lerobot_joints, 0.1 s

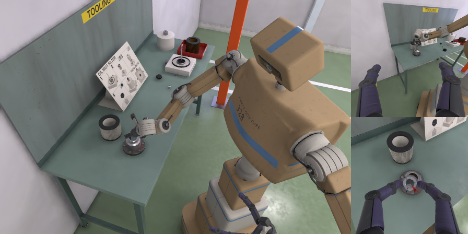R joints 47 16 -64 68 44 -107 160, 504 -344 1023, 19 -62 -76, -96 -30 0, 34, tips 0 -25 145, 0 25 146. L joints -15 58 39 127 -65 32 156, 325 278 1260, 40 -87 -28, -90 -43 6, 126, tips 0 75 146, 0 -74 147. Torso joints 684. Base. Camera 623 541 2032, -26 -65 -71, -94 34 3
{"right_j1.pos": 47.3, "right_j2.pos": 16.1, "right_j3.pos": -64.1, "right_j4.pos": 67.9, "right_j5.pos": 43.7, "right_j6.pos": -107.0, "right_j7.pos": 160.3, "right_grip.pos": 27, "right_thumb_x.pos": 0.0, "right_thumb_y.pos": -25.3, "right_thumb_z.pos": 145.3, "right_index_x.pos": 0.0, "right_index_y.pos": 25.2, "right_index_z.pos": 146.1, "left_j1.pos": -14.6, "left_j2.pos": 57.6, "left_j3.pos": 39.1, "left_j4.pos": 126.5, "left_j5.pos": -64.8, "left_j6.pos": 32.4, "left_j7.pos": 155.6, "left_grip.pos": 100, "left_thumb_x.pos": 0.0, "left_thumb_y.pos": 74.6, "left_thumb_z.pos": 146.0, "left_index_x.pos": 0.0, "left_index_y.pos": -74.1, "left_index_z.pos": 146.5, "t1.pos": 684.2, "forward.pos": 0.0, "left.pos": 0.0, "turn_left.pos": 0.0}

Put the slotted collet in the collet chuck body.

{"right_j1.pos": 48.1, "right_j2.pos": 13.9, "right_j3.pos": -65.9, "right_j4.pos": 62.2, "right_j5.pos": 50.0, "right_j6.pos": -108.0, "right_j7.pos": 158.5, "right_grip.pos": 15, "right_thumb_x.pos": 0.0, "right_thumb_y.pos": 0.5, "right_thumb_z.pos": 134.4, "right_index_x.pos": 0.0, "right_index_y.pos": -12.5, "right_index_z.pos": 127.6, "left_j1.pos": -14.6, "left_j2.pos": 57.5, "left_j3.pos": 39.1, "left_j4.pos": 126.6, "left_j5.pos": -64.8, "left_j6.pos": 32.4, "left_j7.pos": 155.5, "left_grip.pos": 100, "left_thumb_x.pos": 0.0, "left_thumb_y.pos": 74.6, "left_thumb_z.pos": 146.0, "left_index_x.pos": 0.0, "left_index_y.pos": -74.1, "left_index_z.pos": 146.5, "t1.pos": 684.5, "forward.pos": 0.0, "left.pos": 0.0, "turn_left.pos": 0.0}
